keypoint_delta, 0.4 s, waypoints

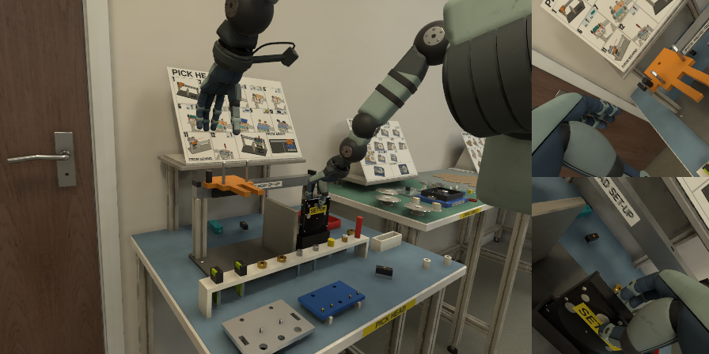R 164 256 860, -1 100 0, -58 -1 81, 14, tips 13 27 104, 20 54 105, 5 54 105, -8 36 46. L -78 31 565, 0 100 0, 58 0 -81, 81, tips 13 10 103, 18 -89 104, 3 -89 105, -11 -90 102. Base. Camera 401, 1 21 98, 100 -5 0

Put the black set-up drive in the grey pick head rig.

R500505500492501512508501489t501523490i498488496m500488495r500500500 L500500500500500499500500499 B500500500
